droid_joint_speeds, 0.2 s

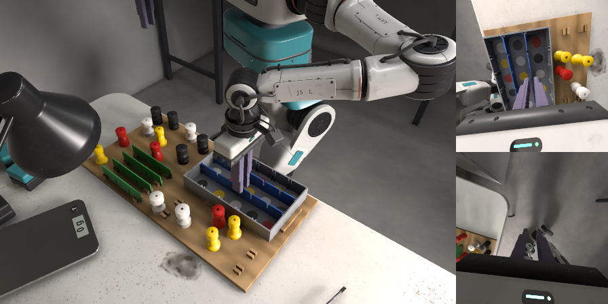R joints 89 69 -70 133 -77 104 -58, 319 -269 210, 0 0 -100, -84 -54 0, 24. L joints 89 82 -102 121 83 -79 -29, 350 373 64, 0 0 -100, 93 36 0, 13. Torso joints 304. Base. Camera 637 828 669, -36 -64 -68, -87 49 -1

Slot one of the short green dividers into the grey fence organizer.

[0.00, 0.00, 0.00, -0.01, 0.00, 0.00, 0.00, 0.82, 0.17, -0.03, 0.22, 0.04, 0.23, -0.32, 0.03, 0.90, 0.000, 0.000, 0.000, 0.00]
